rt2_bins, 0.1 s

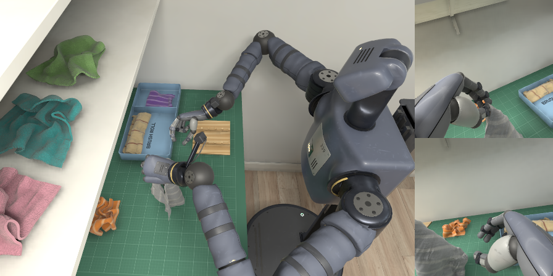R 561 -128 988, 31 70 -64, 95 -29 14, 23, tips 15 28 124, 23 66 125, 6 66 125, -10 40 66, -21 39 60. L 605 58 1090, 23 -45 -86, -95 8 -30, 0, tips 16 -44 122, 24 -55 124, 6 -54 124, -10 -43 56, -22 -42 51. Base. Camera 427 546 1840, 3 -63 -78, -100 -5 0

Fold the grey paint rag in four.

0 126 129 125 140 129 128 192 128 128 128 128 128 128 128 128 128 128 128 128 128 128 128 128 128 134 135 125 120 255 128 128 128 128 128 128 128 128 128 128 128 128 128 128 128 128 128 128
